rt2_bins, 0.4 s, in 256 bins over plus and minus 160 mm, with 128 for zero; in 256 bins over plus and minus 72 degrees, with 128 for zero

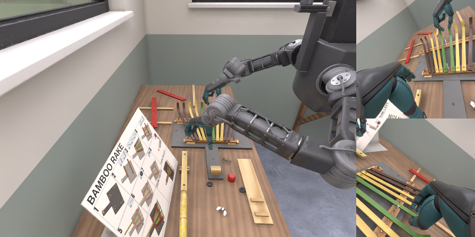R 483 -46 101, 0 0 -100, 99 12 0, 17, tips 15 31 124, 23 62 125, 7 63 125, -10 40 66. L 529 303 121, 0 0 -100, -65 76 0, 96, tips 15 12 123, 21 -106 124, 4 -106 125, -13 -107 122. Base. Camera 532 990 650, 11 -84 -54, -99 -13 0

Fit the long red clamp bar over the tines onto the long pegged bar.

0 128 128 128 128 128 128 209 128 128 128 128 128 128 128 128 128 128 128 128 128 128 128 128 128 128 0 128 128 128 128 128 128 128 128 128 128 128 128 128 128 148
